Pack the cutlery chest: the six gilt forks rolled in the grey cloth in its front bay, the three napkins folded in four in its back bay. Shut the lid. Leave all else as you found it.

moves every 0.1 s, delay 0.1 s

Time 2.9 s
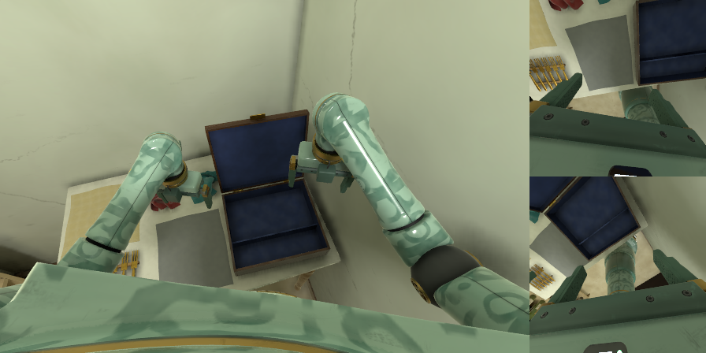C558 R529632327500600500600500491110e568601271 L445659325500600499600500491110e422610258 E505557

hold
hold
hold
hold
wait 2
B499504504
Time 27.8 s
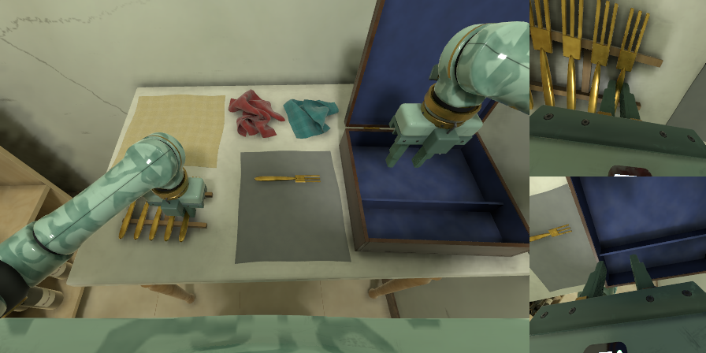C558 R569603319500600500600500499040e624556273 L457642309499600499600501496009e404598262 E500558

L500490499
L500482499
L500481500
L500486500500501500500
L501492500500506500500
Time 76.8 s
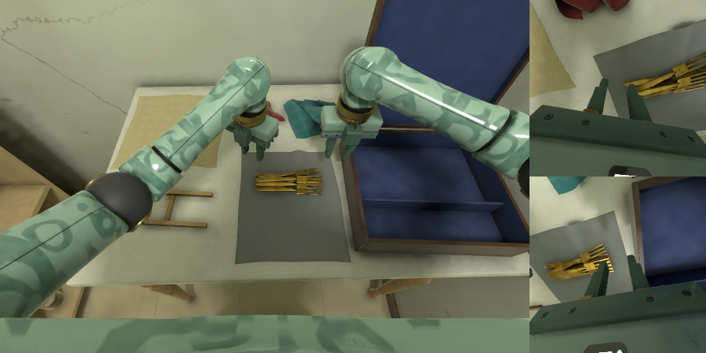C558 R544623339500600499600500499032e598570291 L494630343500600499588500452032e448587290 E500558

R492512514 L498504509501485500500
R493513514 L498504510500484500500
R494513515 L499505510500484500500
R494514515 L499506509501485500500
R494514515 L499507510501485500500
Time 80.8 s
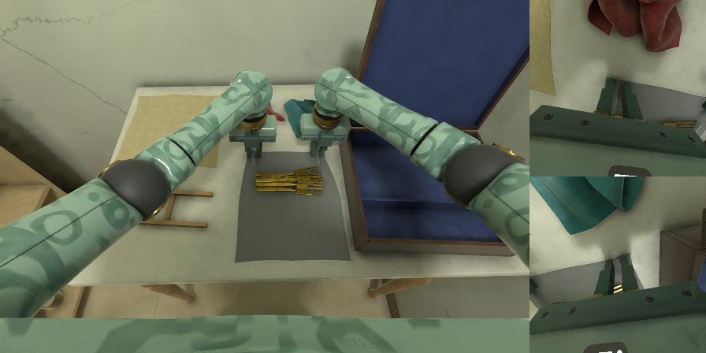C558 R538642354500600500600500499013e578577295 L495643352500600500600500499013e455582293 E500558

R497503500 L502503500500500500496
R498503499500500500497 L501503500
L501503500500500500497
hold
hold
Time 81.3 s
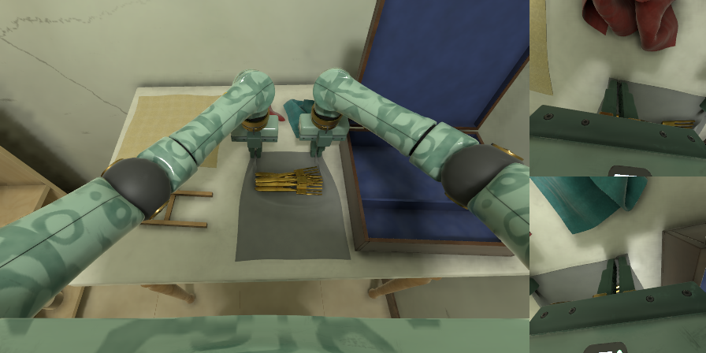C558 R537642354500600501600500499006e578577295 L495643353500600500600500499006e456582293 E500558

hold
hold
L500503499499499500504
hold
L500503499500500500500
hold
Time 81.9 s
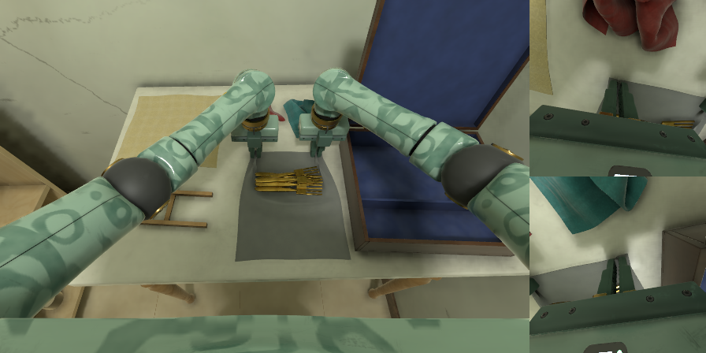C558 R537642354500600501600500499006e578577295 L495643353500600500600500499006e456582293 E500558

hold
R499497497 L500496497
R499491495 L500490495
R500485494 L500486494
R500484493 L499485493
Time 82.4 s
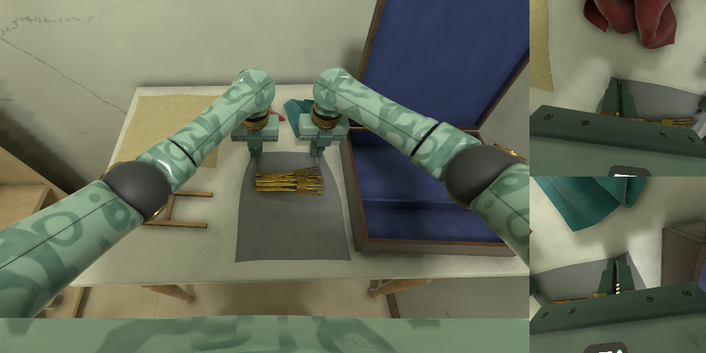C558 R536640353500600500600500499006e579577294 L496641351500600500600500499006e454583292 E500558

R500485494 L500485494
R500486495 L500486495
R500491496 L500491496
hold
hold
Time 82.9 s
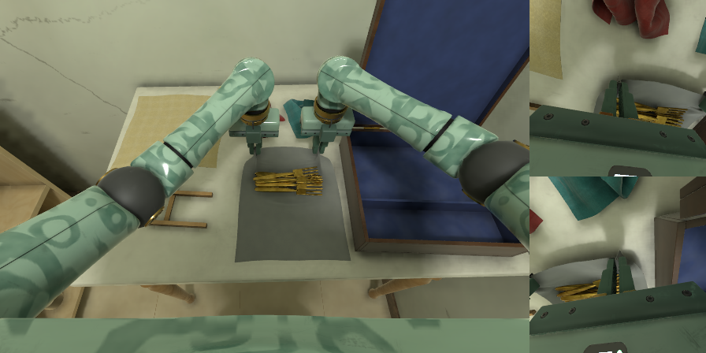C558 R537633350500600500600500499006e583575295 L495634349500600500600500499006e453585291 E500558

hold
hold
R500493493504500500500 L500493494505500500500
R500486487509500500500 L500487488509500500500
R500484484512500500500 L500486485511500500500
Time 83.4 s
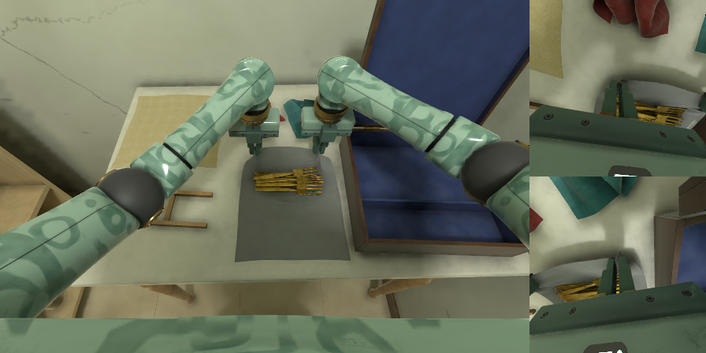C558 R537632349500600502600500499006e585575294 L495633348500600503600500499006e452586289 E500558

R499486484512500500500 L500488486511500500500
R499491485511500500500 L500492487511500500500
R500494485510500500500 L500494486511500500500
R500496485511500500500 L500497485512500500500
R500499485511500500500 L500499486512500500500e484511487
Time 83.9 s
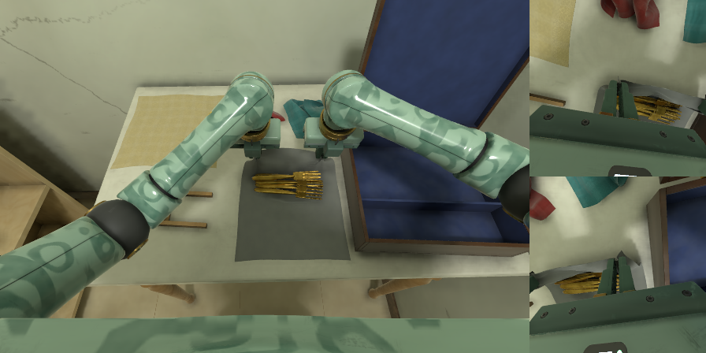C558 R537626341500597524600500499006e597577288 L495627340500597524600500499006e444596281 E500558

R500501486511500500500 L500500486511500500500
R500501486511500500500 L500501486511500499500
R500501486512500500500 L500502486511500499500
R500501487512500500500 L500501486511500500500
R499502487510499500500 L500502487510500500500
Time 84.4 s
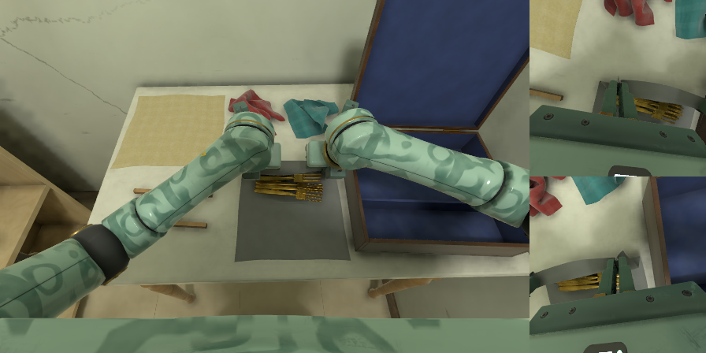C558 R537626334500590545600500499006e603581280 L495627333500590545600500499006e436601274 E500558

R499503486509500500500 L500504487510500500500
R500505487509500500500 L500505487509500500500
R500506487509500499500 L500506487509501500500
R500507487509500499500 L500507487509500500500
R500508488509500500500 L500508488509500500500
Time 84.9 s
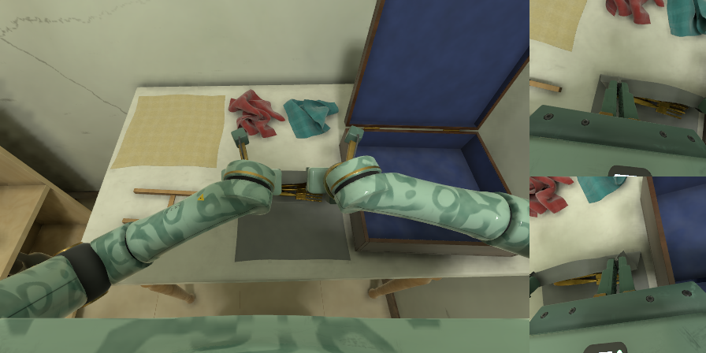C558 R536628327500580560600500499006e605586273 L495629326500580560600500499006e430605268 E500558

R500505492506500500500 L500505492
hold
L500500500
hold
hold
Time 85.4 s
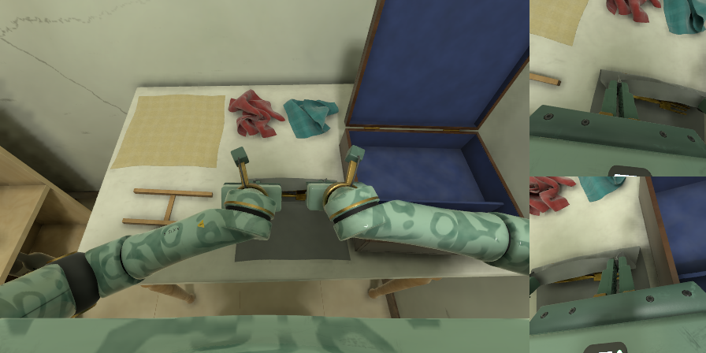C558 R536630323501575567600500499006e606588269 L495632323500575566600500499006e428606265 E500558

R500492500 L500493500
R500486500 L500487500e501499502
R500485499 L500486500
R500487499 L499488500
R500491499 L500491499
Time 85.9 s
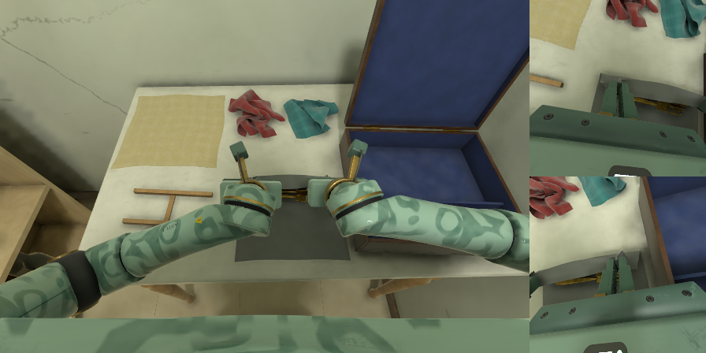C558 R536625323501575567600500499006e606588270 L495628323500575566600500499006e429606265 E500558

R500494499 L500494499501500500500
R500497497501500500500 L500498498
R499500495 L500501497501500500500
R500503493502500500500 L500502494502500500500
R500504491e502500497 L499504491
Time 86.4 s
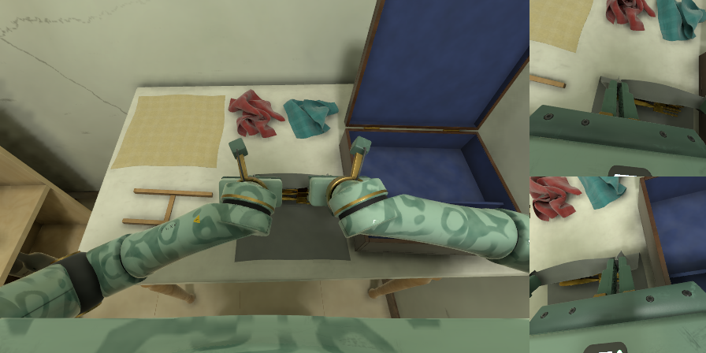C558 R536623322501574567600500499006e606588270 L495625322501574567600500499006e429606265 E500558

R500506489502500500500 L499507489502500500500
R500508489 L500508489
R500506493 L500505492
hold
L500500500
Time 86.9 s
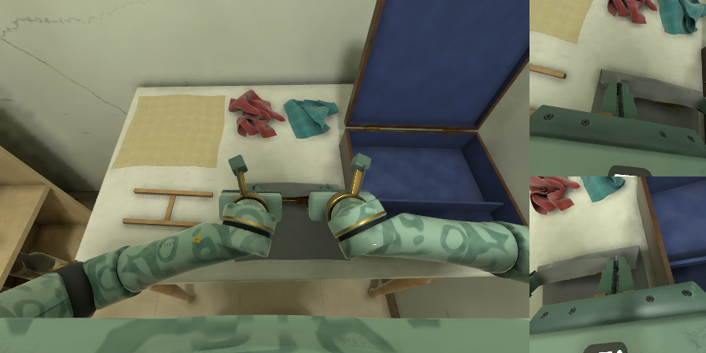C558 R536626318501572569600500499006e607589267 L495629318501572569600500499006e428607261 E500558

hold
hold
hold
hold
R500506495 L499505498
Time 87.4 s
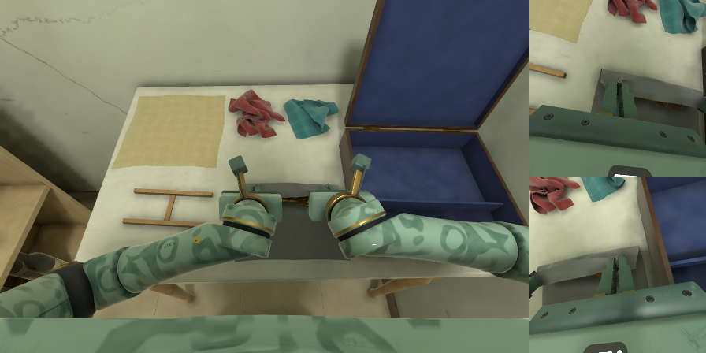C558 R536626318501572569600500499006e607589267 L495629317500572569600500499006e428607261 E500558

R501513490 L499510496
R501515489 L499513494e494499500
R501514491 L499513494
R501514493 L499512496
R500513494 L500512496
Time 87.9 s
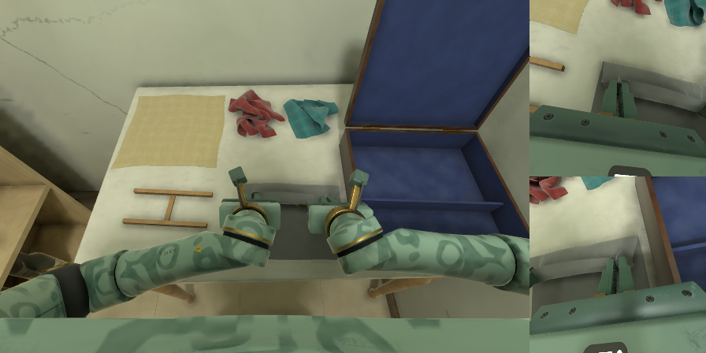C558 R537633314501572569600500499006e608591264 L495634315500572569600500499006e426607261 E500558

R500512495 L500512495
R500511496 L500511495
R500507497 L499507497
hold
L500500500
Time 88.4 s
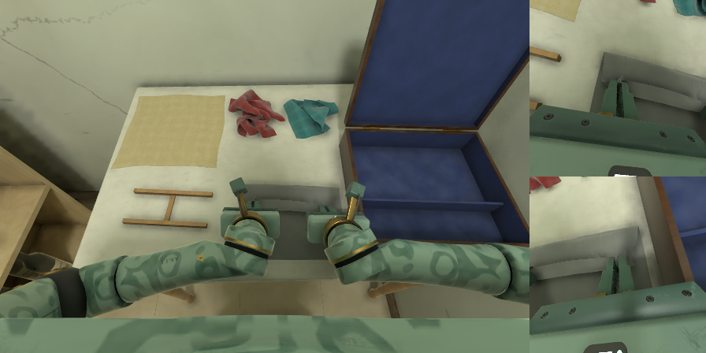C558 R537638312501572569600500499006e607592262 L494640314500572569600500499006e425607259 E500558

hold
hold
hold
hold
R500500500500500500524
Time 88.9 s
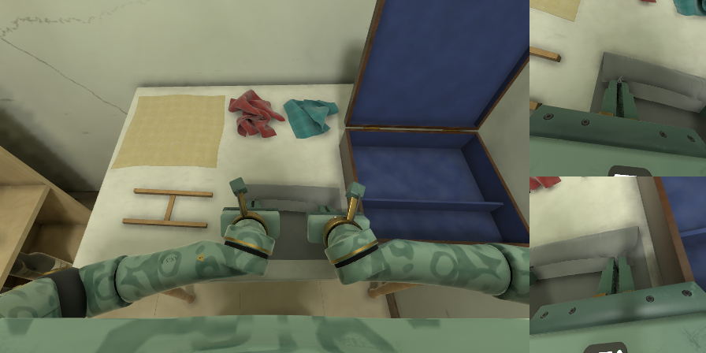C558 R537638312501572569600500499006e607592262 L495640314500572569600500499006e425607259 E500558

hold
hold
R500499500
hold
hold
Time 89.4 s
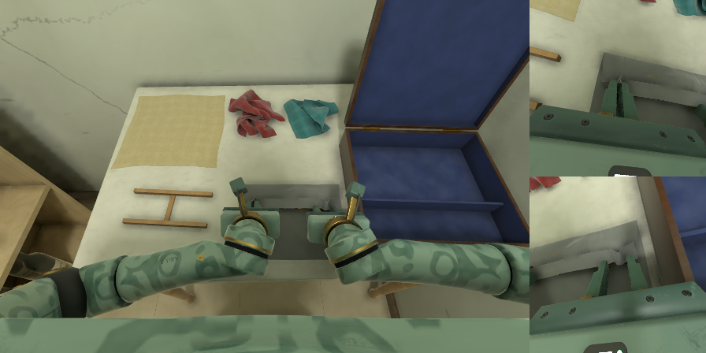C558 R537638312501572569600500499030e607592262 L495640314500572569600500499006e425607259 E500558

R500499499
R500497496
R501494492e502499499
R501491490e503499498
R501489491500499500540e503499498
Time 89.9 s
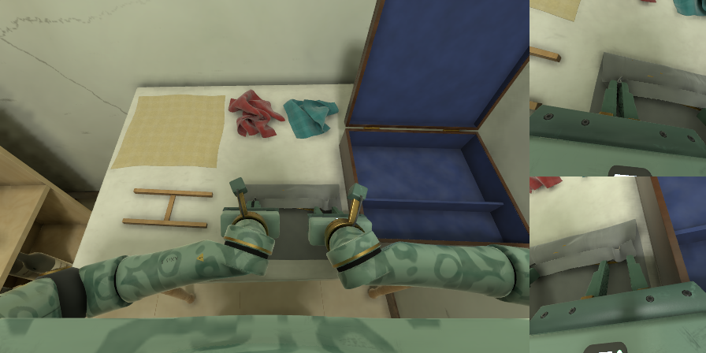C558 R537636310501572569600500499030e608592262 L495640314500572569600500499006e425607259 E500558

R501489493497496497500e503496502
R501489497493492495500
R501489499491491494500
R501489500491491493500
R502488500491490493500
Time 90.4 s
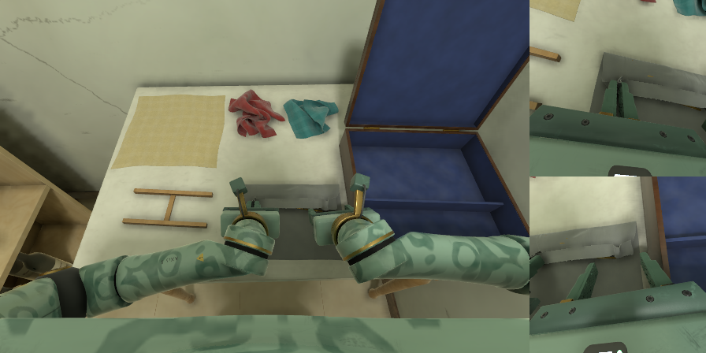C558 R538631307499579561599493511070e610589264 L495640314500572569600500499006e424607259 E500558

R502487501491490494500
R503487503491491494500
R503486505492491493500
R503485508492490493500
R503486509492491494500
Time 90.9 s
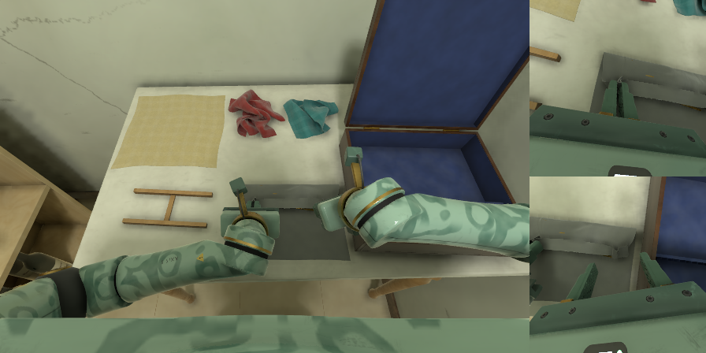C558 R539624309499588548594484531070e611583271 L495640314500572569600500499006e424607259 E500558

R502491506495495496500
hold
R500499500499500500500
hold
hold
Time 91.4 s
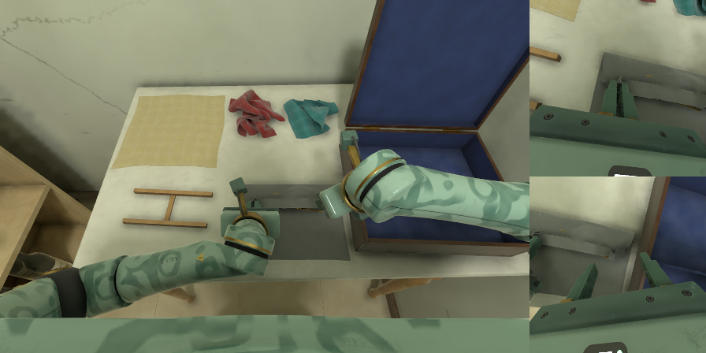C558 R540620311500591542591482538070e610579275 L495640314500572569600500499006e425607260 E500558

hold
L500500499500500500524
hold
hold
hold
hold
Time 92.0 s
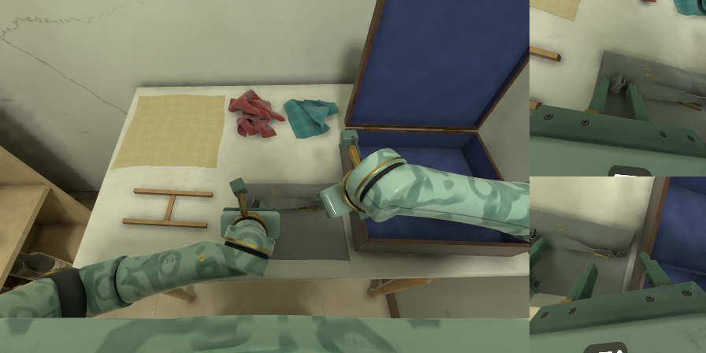C558 R540621311500591542591482538070e610579275 L495640314500572569600500499030e425607259 E500558

hold
L500499499
L500498496
L499496491
L498493489
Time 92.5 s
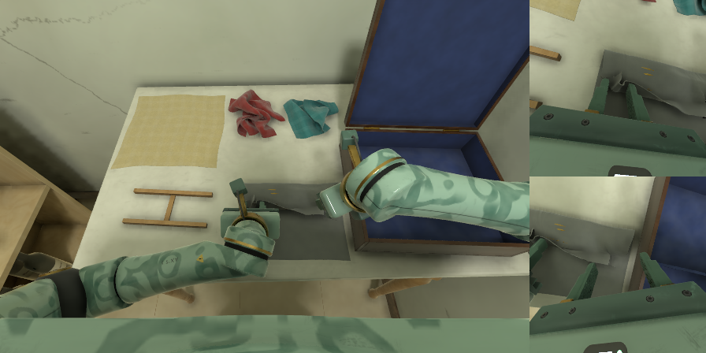C558 R540621311500591541591482538070e610579275 L495639313500572569600500499030e425608259 E500558

R499500499500499500515 L498492490500500500530
R499500500498496499500 L497492494498504503500e497499501
R498500502496493498500 L496491498495508505500e495496508
R496500504495491497500 L493490501493509506500e494495509
R494501506495491497500 L491490503493509507500
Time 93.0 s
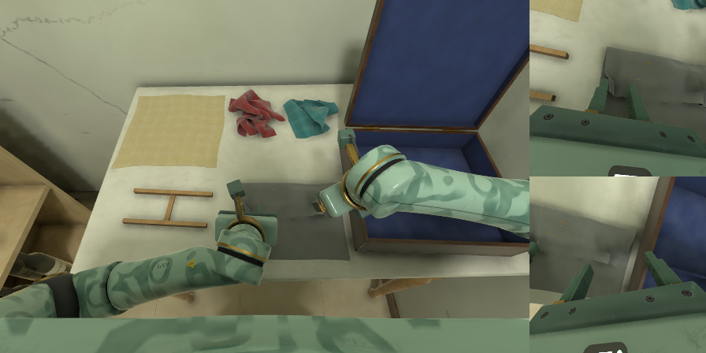C558 R539621311499592539588482543085e610578276 L493635309502575566600504493030e423608258 E500558

R493500507496491497500 L489488504493510507500
R493500508495491497500 L487488505492510507500
R492501509495491497500 L487488506493509507500
R491501510495491497500 L487489506493509507500
R491500509495491497500 L487490506493509507500
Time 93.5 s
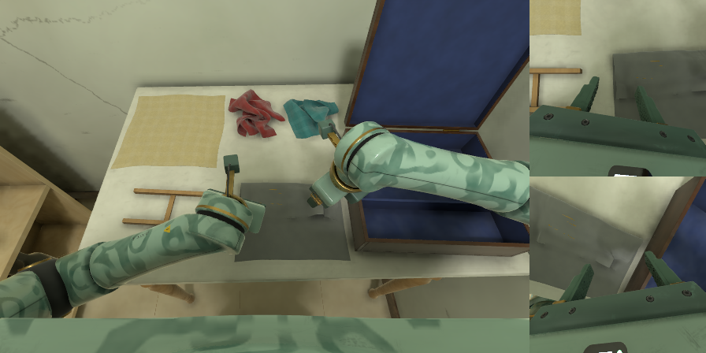C558 R536621315499595530578482559085e606577281 L487629311503583555596514474060e419605262 E500558

R492500508495491497500 L488490507493509507500
R493501506496491497500 L490492507493509507500e498492513
R493501505496491498500 L493494506493509506500e498491514
R494501504496491498500 L495495505494511505500
R494501503497491499500 L496496505494513504500
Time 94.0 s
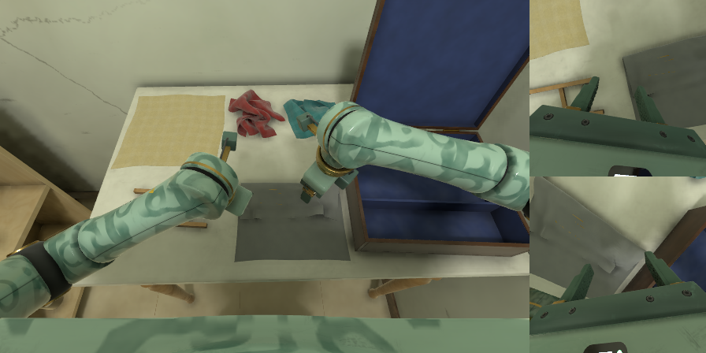C558 R531622319500598521566484573085e600575286 L482625315501590543587520455060e418601268 E500558

R494501501498491499500 L496497506495513504500
R494501501498491499500 L497497506495513503500
R494501502497491499500 L497497506495513503500
R494502502497491499500 L497497506495514503500
R494502501498491499500 L497498506495514503500
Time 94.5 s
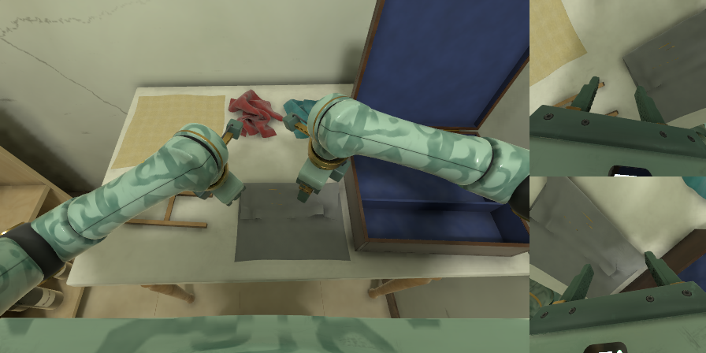C558 R528623321499599516552487584085e597575289 L480623318504594533572520433060e415596274 E500558

R495502501498491500500 L497497506495513503500
R495502501497491500500 L497497506494513503500
R495502501497491499500 L498497507495514503500
R495502501498490499500 L498498507495514503500
R494502501498490499500 L498498506495513503500
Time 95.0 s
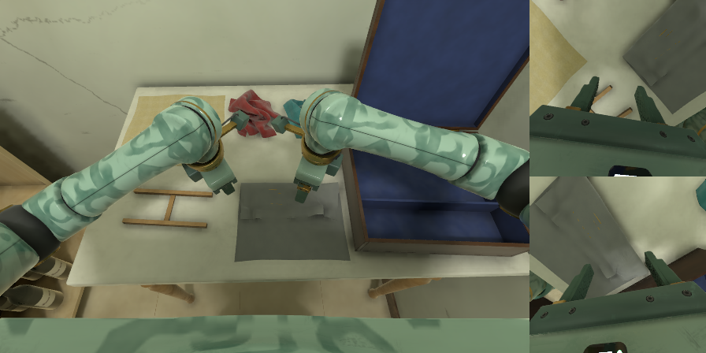C558 R525624322498599510536491593085e593576290 L478622322506597522551516415060e414591279 E500558

R495503500497491499500 L498498506495513503500e505495508
R495503501497491499500 L498498507495513503500e506495508
R495503501498491499500 L498498507495514504500e505494509
R495503500498491499500 L498499507495514504500
R496503499497491499500 L498499507495513503500
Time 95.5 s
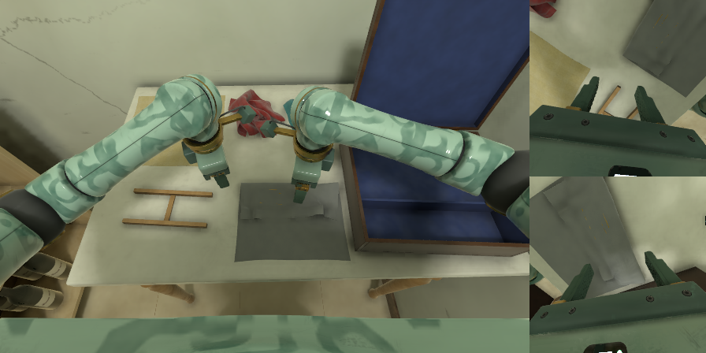C558 R522626322499600505519495598085e590576292 L477621325505599511527509404060e416588284 E500558

R496503500497491499500 L498499508495513503500
R496504500498491500500 L499499508495513503500
R496504499498492500500 L499499507495513503500
R498502499498495499500 L500499504497508502500
hold
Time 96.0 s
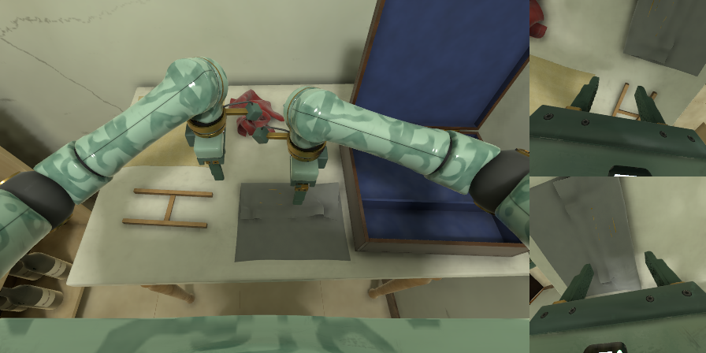C558 R520628322499600500503500600085e586577292 L476621330501600500501500400060e419584289 E500558

R500499499
R500499499
hold
hold
R496509500
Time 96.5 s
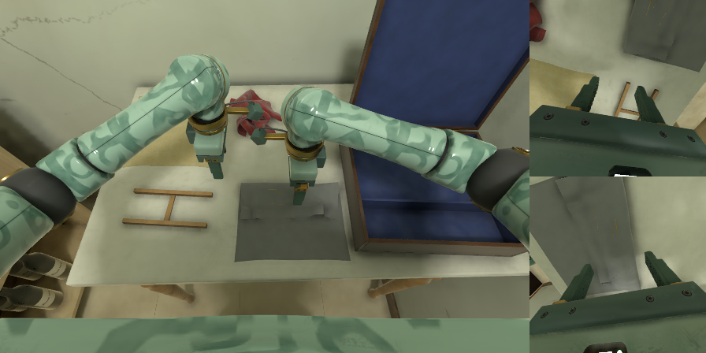C558 R520628322500600499501501600085e585577293 L476621330500600499499499400060e420583289 E500558

R492519500
R491521499
R494517499
R497513499
R499511499
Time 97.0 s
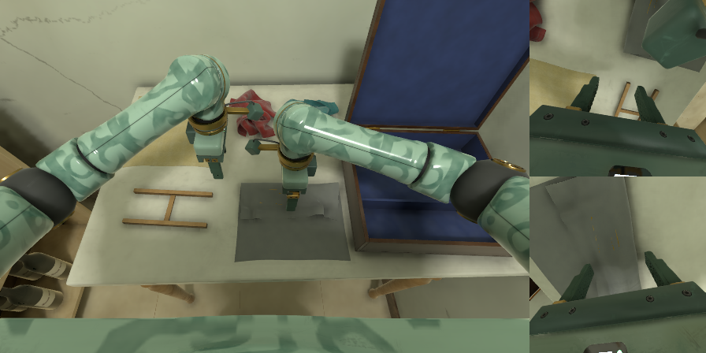C558 R517637322501600499501501600085e582581291 L476621330500600500499500400060e420583289 E500558

R500509500
R500507500
R500505500
R500503500
hold
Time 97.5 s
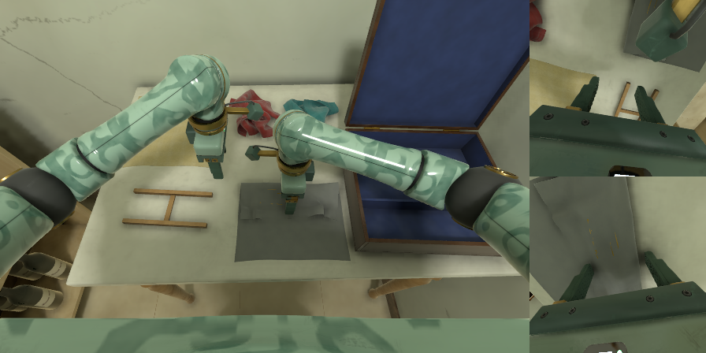C558 R517641322500600499501501600085e581584290 L476621330500600500499500400060e420583289 E500558

R500500499
hold
hold
hold
hold
hold
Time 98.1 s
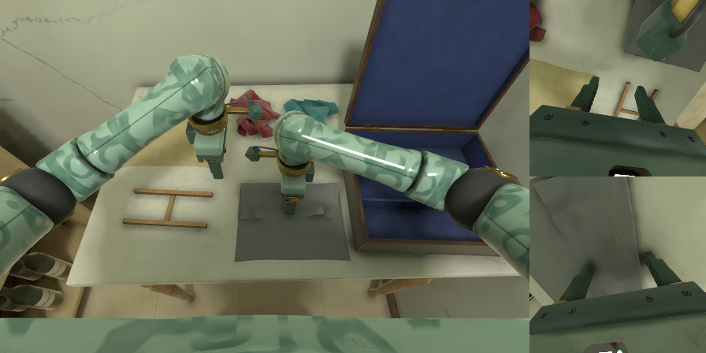C558 R517641322500600499501501600085e581584290 L476621330500600500499500400060e420583289 E500558

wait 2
R500499497501500500497
R500499495
R501499495500500500497
R500499495
R500500495500500500497
